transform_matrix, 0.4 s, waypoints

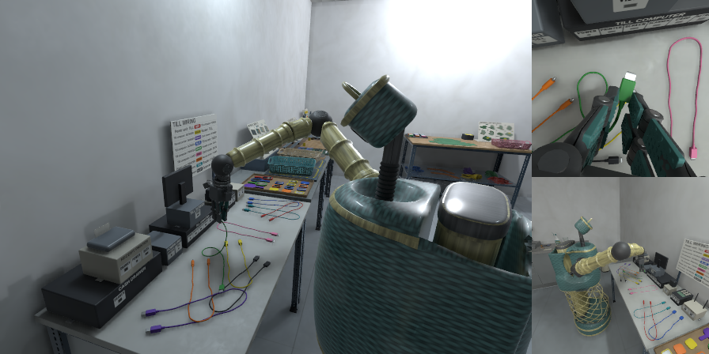R 689 -28 946, 13 -1 -99, -9 -100 0, 16. Base. Camera -106 699 1474, 58 -76 -31, -79 -61 2
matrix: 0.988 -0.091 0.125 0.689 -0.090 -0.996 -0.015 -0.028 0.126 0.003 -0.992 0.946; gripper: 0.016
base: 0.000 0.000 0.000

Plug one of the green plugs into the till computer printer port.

matrix: 0.939 0.321 0.120 0.743 0.320 -0.947 0.034 -0.015 0.124 0.007 -0.992 0.868; gripper: 0.000
